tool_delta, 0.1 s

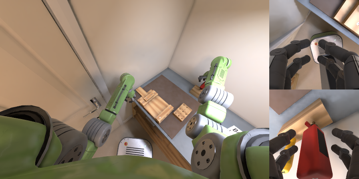R 606 624 466, 26 96 8, -15 -4 99, 67, tips 18 -42 146, 18 42 147, -18 43 146, -18 -43 146. L -48 674 346, -1 100 0, 94 1 -34, 14, tips 18 15 147, 18 -15 147, -18 -15 147, -18 15 147. Base. Camera 793, 0 84 55, 100 0 0

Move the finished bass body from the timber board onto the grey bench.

R520500483500500500501t500500500i500500500m500499500r500501500 L500500500500500500501t500500500i500500500m500500500r500500500 B500500500
